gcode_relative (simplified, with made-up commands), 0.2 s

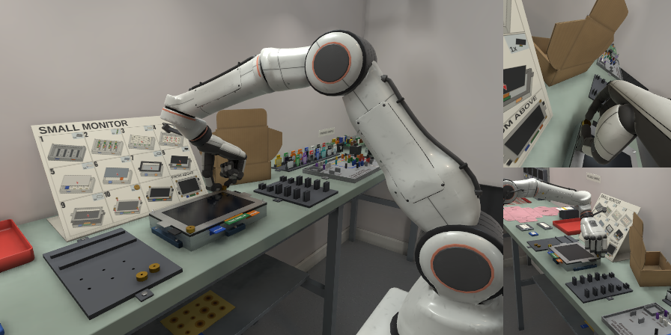R 679 -52 42, 1 -5 -100, -6 -100 5, 4, tips 25 49 154, 26 83 156, 9 64 89, -15 61 80, -31 59 72. Base. Camera 11 531 339, 66 -70 -25, -73 -68 -2

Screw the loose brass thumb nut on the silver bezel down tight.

G91 G1 X-0.6 Y0.5 Z0.3 A0.1 B0.3 C-15.6 S0.0
